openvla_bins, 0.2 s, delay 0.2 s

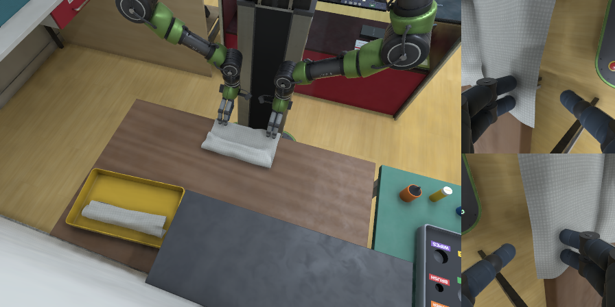R -21 -138 1112, -19 90 39, -27 34 -90, 45, tips 0 -32 146, 12 30 146, -12 30 146. L 164 -85 1077, -20 90 39, 27 -34 90, 45, tips 0 32 146, 12 -30 146, -12 -31 146. Base. Camera 902, -2 -48 -88

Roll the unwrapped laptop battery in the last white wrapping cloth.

127 130 127 128 128 128 88 128 128 128 128 128 128 128 128 128 126 130 127 128 130 127 91 128 128 128 128 128 128 128 128 128 128 128 128
